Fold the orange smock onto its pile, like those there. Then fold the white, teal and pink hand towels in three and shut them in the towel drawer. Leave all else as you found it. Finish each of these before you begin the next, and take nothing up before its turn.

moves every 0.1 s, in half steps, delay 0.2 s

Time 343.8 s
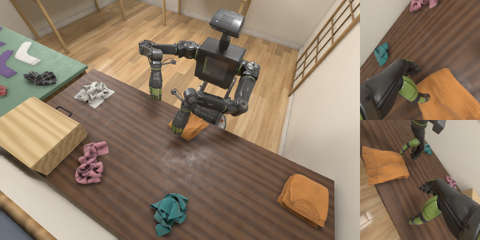C556 R479685427500600500501500400086t515497625i521597625m504597625r488598621l472597606e450665515 L511696375517596520561474575070t515495625i521411626m504411625r488410621l472408608e591668389

hold
hold
L504498501
L506496499
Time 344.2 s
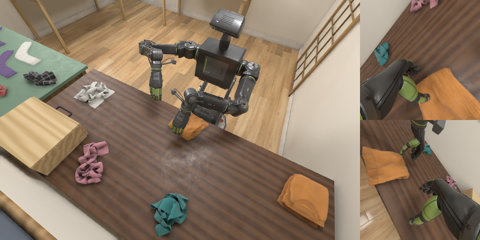C556 R479684427500600500501500400086t515497625i521597625m504597625r488598621l472597606e450665516 L511696374517597520561474575070t515495625i521411626m504411625r488410621l472408608e591668389

hold
hold
hold
L502514501
L502530501
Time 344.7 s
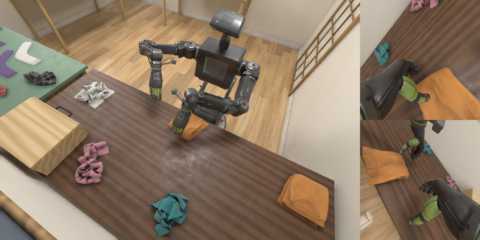C556 R479685427500600500501500400086t515497625i521597625m504597625r488598621l472597606e450665516 L512696374517597520561474575070t515495625i521411626m504411625r488410621l472408608e591668389

L503538500
L503536500500500503500
L503538502
L503536502
